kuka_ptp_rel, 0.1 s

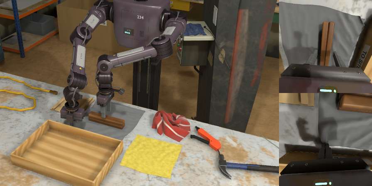R joints 83 -1 -129 33 -60 27 123, 632 -123 17, 0 0 -100, -17 99 0, 2. L joints 87 6 -106 73 -74 2 68, 502 -4 72, -1 1 -100, 100 1 -1, 54. Torso joints 759. Base. Camera 1833 669 1114, -80 -29 -53, -37 93 3

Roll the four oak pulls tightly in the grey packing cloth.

R: PTP_REL {A1 0.08, A2 0.09, A3 0.09, A4 0.16, A5 -0.05, A6 -0.07, A7 0.00}
R: GRIP(4.0)
L: PTP_REL {A1 0.97, A2 0.19, A3 -1.43, A4 -0.51, A5 0.94, A6 1.53, A7 3.08}
L: GRIP(23.6)
